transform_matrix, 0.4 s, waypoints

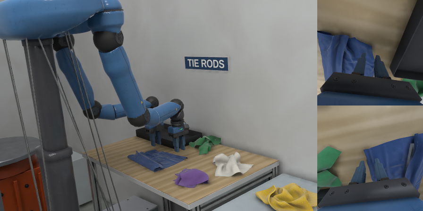R 506 -63 913, 0 -1 -100, -100 2 0, 29. L 484 109 913, 0 -1 -100, 100 -2 0, 27. Base. Camera -632 -1452 1544, 58 78 -22, 79 -61 -9
right matrix: -0.020 -1.000 -0.003 0.506 -1.000 0.020 -0.006 -0.063 0.006 0.003 -1.000 0.913; gripper: 0.029
left matrix: 0.019 1.000 0.001 0.484 1.000 -0.019 -0.007 0.109 -0.007 0.001 -1.000 0.913; gripper: 0.027
base: 0.000 0.000 0.000

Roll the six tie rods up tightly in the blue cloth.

right matrix: -0.020 -1.000 -0.003 0.507 -1.000 0.020 -0.006 -0.065 0.007 0.003 -1.000 0.873
left matrix: 0.019 1.000 0.001 0.485 1.000 -0.019 -0.007 0.108 -0.007 0.001 -1.000 0.873
